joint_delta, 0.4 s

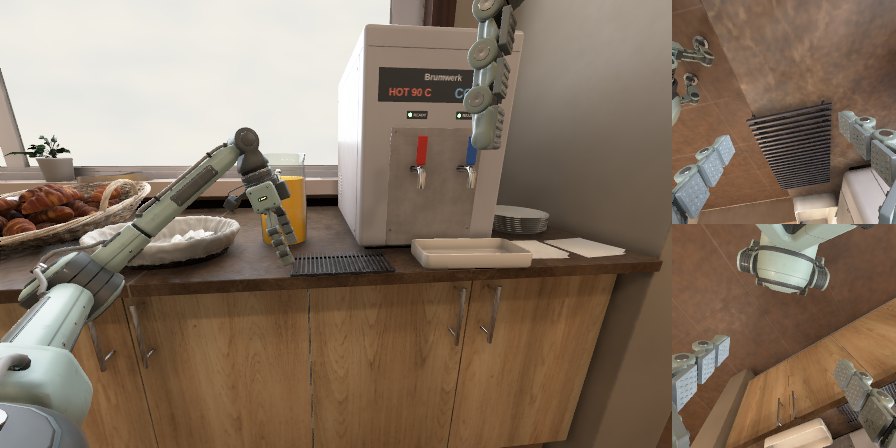R joints 155 14 -99 86 -28 102 -107, 332 31 256, 0 0 -100, 0 100 0, 116. L joints 56 76 -19 91 94 -111 -31, 497 479 41, 24 -24 -94, 70 71 0, 116. Torso joints 195. Camera 140 59 254, 75 61 -26, 63 -77 0

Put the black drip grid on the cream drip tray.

R500500500501500499500500 L510506457497505533493500
